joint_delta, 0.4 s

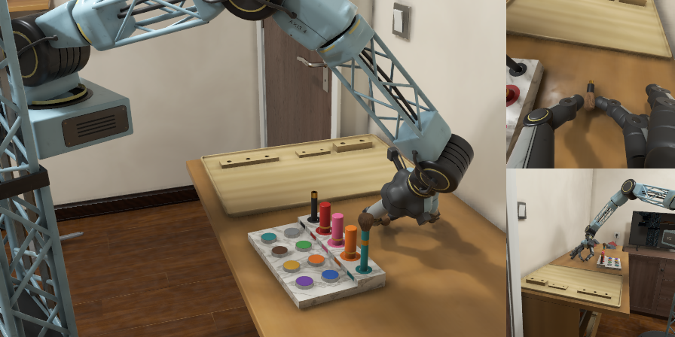R joints 66 68 17 77 21 64 -52, 577 -472 40, 25 63 -73, 95 -32 5, 18, tips 0 -24 176, 30 102 173, 0 18 178, -30 103 172. Torso joints 610. Camera -374 -1220 690, 56 72 -41, 78 -63 -4

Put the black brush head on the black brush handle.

R478443496552490472516485t500504499i500501499m500494498r500500500
